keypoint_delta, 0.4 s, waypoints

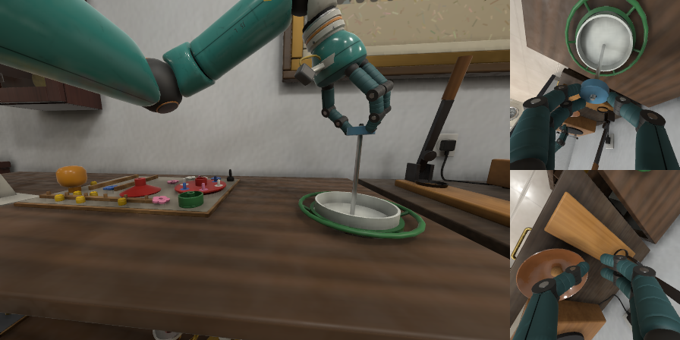R 520 -12 294, -13 92 38, -53 -39 75, 15, tips 0 -17 145, 12 16 147, -12 16 147. L 187 -30 316, 48 88 5, -34 14 93, 32, tips 0 25 146, 12 -27 146, -12 -21 145. Base. Head 31 10. Camera 148, 0 17 99, 100 0 0

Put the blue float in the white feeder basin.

R500500500498498504502502497t500500500i500500500m500500500 L499570499506498485496502514t500488497i500514497m500505499 B500500500 E499500
